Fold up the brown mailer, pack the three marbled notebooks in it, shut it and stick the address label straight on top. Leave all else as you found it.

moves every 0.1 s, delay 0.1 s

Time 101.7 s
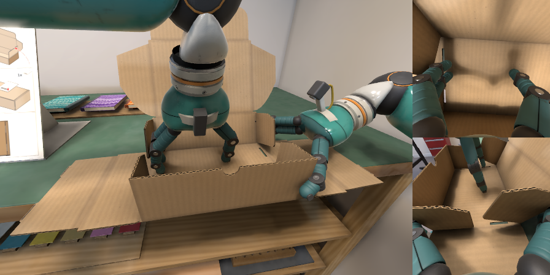C529 R527545313411545490489501599126t500398625i512604627m488597633e595537249 L493545310492596528598503518101t500560645i512444647m488439646e425486278 E491530

R498496495m500488507 Lt500489501i500512500m500515501
R498495494t500501501m500501499 Lt500489501i500512500m500516502
R498495494t500505504i500499501m500502499 Lt500489501i500512500m500516502
R499495495e499501500 Lt500488501i500512500
R500495495t500503503m500498502e499501499 Lt500487501i500512500
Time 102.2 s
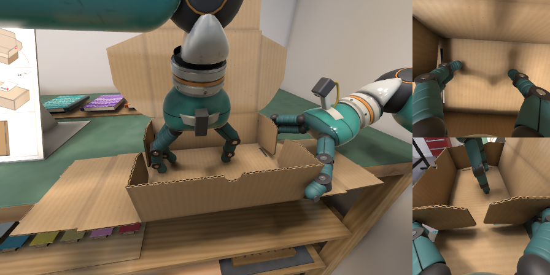C529 R527543311411545489488501599126t500400627i512601629m488592635e596537248 L493546310492596528598503517090t500558645i512461647m488440645e425486278 E491530

R500495495501498499500t500500501m500495502 Lt500486501i500512500
R499496496t500499499m500494503 Lt500485501i500512500
Rt500501501i500496503m500493504 Lt500485501i500505500
Rt500503502i500494504m500492504 Lt500484501i500505500m500504502
Rt500504503i500494504m500490505 L498508498t500484501
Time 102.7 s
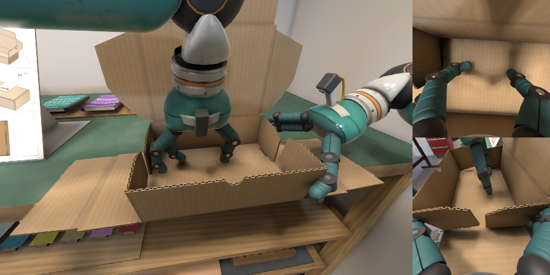C529 R527541310412546488487500599126t500401629i512600631m488591635e597537248 L494546310492596528599503516079t500554645i512476647m488440645e425486278 E491530

Rm500490506 L497495499499501501500t500484501
Rt500504502m500490505 L496479501499502500500t500485500m500504501
Rt500504503i500496503 L498462501501502497500t500489500
Rt500504503i500495503m500494503 L498455496502502494500t500488500m500499500
Rt500504503m500495503 L497453489503503491500t500488500
